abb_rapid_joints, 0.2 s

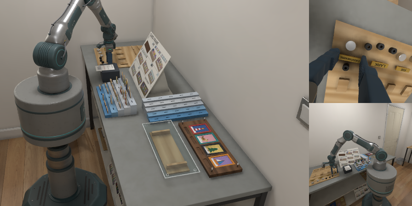R joints -62 52 88 9 33 49, 317 580 28, -2 14 -99, -10 98 14, 55. Torso joints 194. Base. Camera 309 -1542 974, 13 84 -52, 99 -14 3
MoveAbsJ [-61.8,52.2,88.1,9.1,33.2,48.5], vmax, fine, tool0;
g_MoveTo 54.9;
Set_torso [194.4];
Set_base [0.0,0.0,0.0];

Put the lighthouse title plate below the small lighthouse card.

MoveAbsJ [-61.9,52.1,88.4,9.0,32.6,48.6], vmax, fine, tool0;
g_MoveTo 51.9;
